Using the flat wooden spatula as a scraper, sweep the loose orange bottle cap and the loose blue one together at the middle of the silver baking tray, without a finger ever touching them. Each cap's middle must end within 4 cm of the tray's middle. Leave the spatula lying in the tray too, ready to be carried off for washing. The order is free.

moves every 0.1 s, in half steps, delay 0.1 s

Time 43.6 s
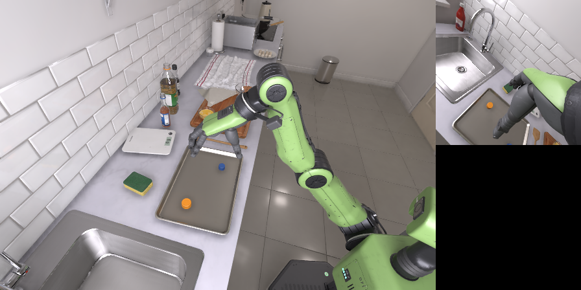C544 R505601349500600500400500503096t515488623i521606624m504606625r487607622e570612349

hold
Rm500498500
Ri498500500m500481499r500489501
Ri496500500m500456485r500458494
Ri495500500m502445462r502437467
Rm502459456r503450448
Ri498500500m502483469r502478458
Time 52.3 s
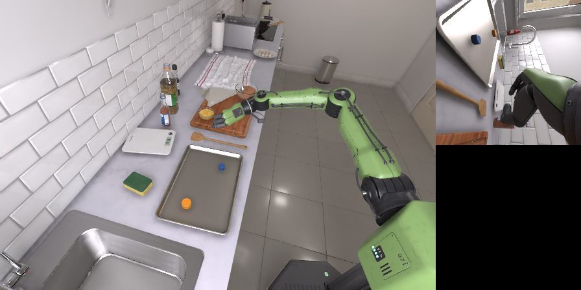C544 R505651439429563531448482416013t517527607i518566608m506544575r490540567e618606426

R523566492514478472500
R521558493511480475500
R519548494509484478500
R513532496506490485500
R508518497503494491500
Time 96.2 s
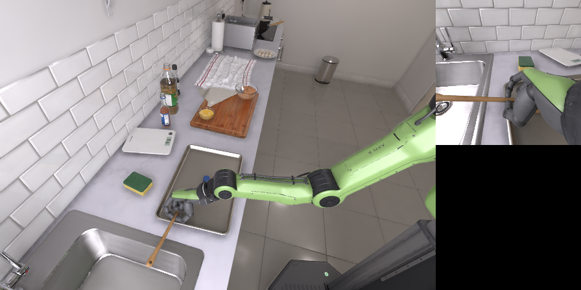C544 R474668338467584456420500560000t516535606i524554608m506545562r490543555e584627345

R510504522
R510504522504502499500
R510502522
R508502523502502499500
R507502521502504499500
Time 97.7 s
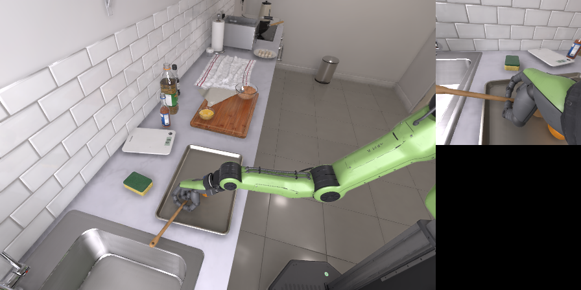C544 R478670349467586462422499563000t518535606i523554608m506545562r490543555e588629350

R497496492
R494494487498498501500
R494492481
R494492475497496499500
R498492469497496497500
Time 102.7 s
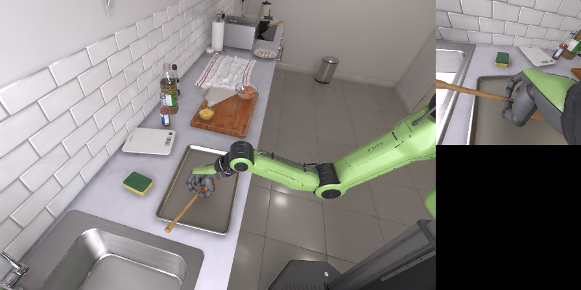C544 R493656357483593467426510566000t518535607i523554608m506545562r490543555e591631355

R529500600503530503500
R531512597503530503500
R530526595502530499500
R526540584501526496500
R521554569498522494500
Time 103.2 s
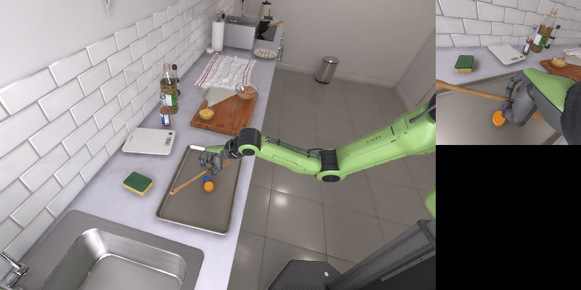C544 R500657382473593475446507584000t518535607i523554608m506545562r490543555e598630370

R514558548497518492500
R510552530497512491500
R506540517497508492500
R504530511498506494500
R503520508498504494500
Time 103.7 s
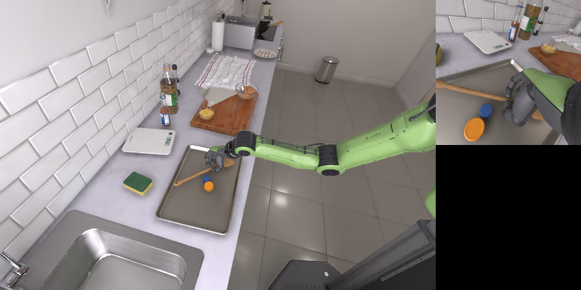C544 R503670393476594476459512590000t518535607i523554608m506545562r490543555e599629374

R501512504499502496500
R500508500
hold
hold
hold
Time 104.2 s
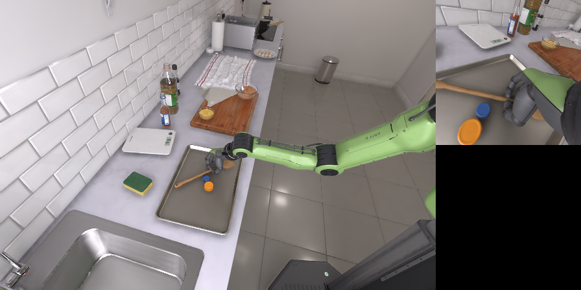C544 R503674394478594475461515591000t518535607i523554608m506545562r490543555e598629374

R500498500t502505498i498495497
R500496500t499500500i500499500
R500494500t500498500i501501500
Rt500497501i501503500
R499496498t501496500i501505500m500500501
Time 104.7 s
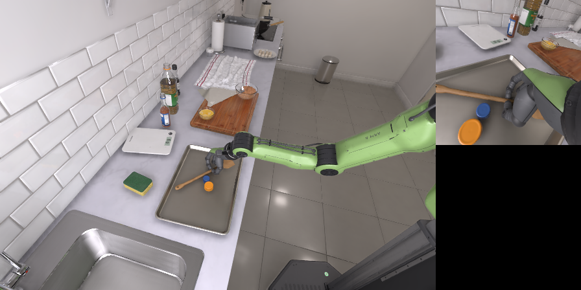C544 R503673394478594476461514591001t518534607i523555608m506545562r490543555e598629374

R499496498t500496500i499509500m500499505r500498505
R499496498i497507500m500498507r500499506
R500496500t499499500i496504500m500498508r500499506
Ri496501500m500500506r500499505
R500496500m500501504r500499504
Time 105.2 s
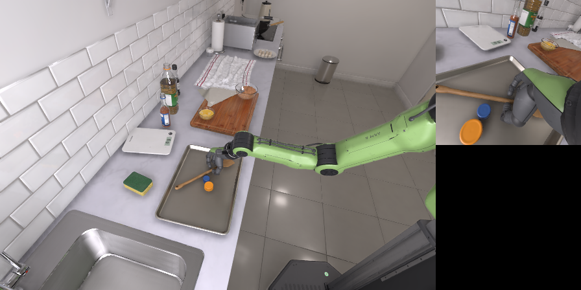C544 R503672394478594476461514591009t518530607i520564608m506543570r490542562e598629374

R500494500m500501503r500499503
R500490500
R500482500500502500500
R500470500r500500501
R501452502503502501500
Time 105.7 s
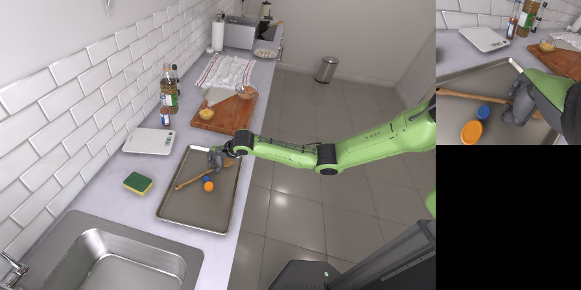C544 R503669394478594476462514591009t518530607i518564608m506544574r490540565e598629375

R504440505504502501500
R510438511506502498500
R515446514506502498500
R515462512506502498500
R510478509
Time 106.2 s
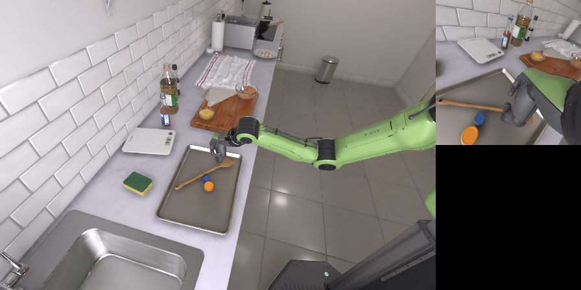C544 R505656396477595481464510593009t518530607i518564608m506544574r490540566e598627378

R504490505
R501496502
R500500500500500500500
hold
hold
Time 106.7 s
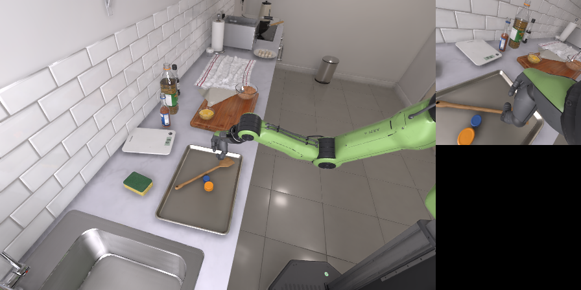C544 R506654397478596482464509593009t518530607i518564608m506544574r490540566e598626380

hold
hold
hold
hold
hold
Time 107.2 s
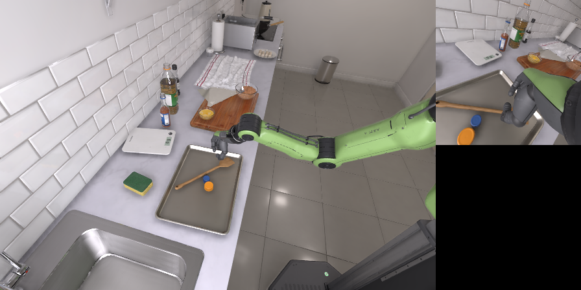C544 R506654397478596482464509593009t518530607i518564608m506544574r490540566e598626380

done
